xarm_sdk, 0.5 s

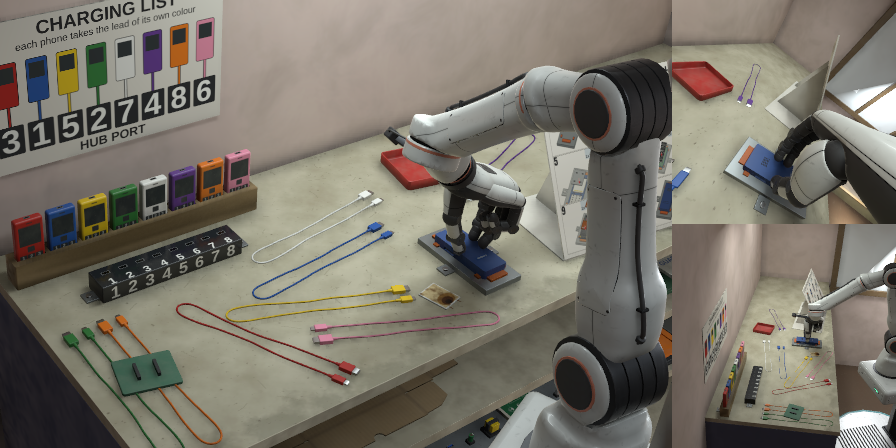R 406 -345 48, 0 -6 -100, -36 -93 6, 24, tips 20 42 176, 33 87 178, 9 88 177, -14 57 94, -30 56 85. Camera -144 1156 1139, 39 -72 -57, -85 -52 8
arm.set_servo_cartesian([405.7, -345.2, 48.0, 176.8, -1.1, -21.2])
arm.set_gripper_position(148)
arm.move_thumb(20.3, 42.3, 176.2)
arm.move_index(33.0, 87.2, 178.0)
arm.move_middle(9.0, 87.5, 177.2)
arm.move_ring(-14.0, 57.1, 93.8)
arm.move_little(-30.4, 55.6, 85.1)

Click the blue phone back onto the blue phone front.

arm.set_servo_cartesian([404.8, -342.4, 44.0, 178.3, 0.0, -21.0])
arm.set_gripper_position(161)
arm.move_thumb(24.2, 46.6, 176.6)
arm.move_index(35.9, 93.2, 179.0)
arm.move_middle(9.2, 93.9, 180.3)
arm.move_ring(-14.1, 57.1, 93.9)
arm.move_little(-29.5, 55.9, 84.8)
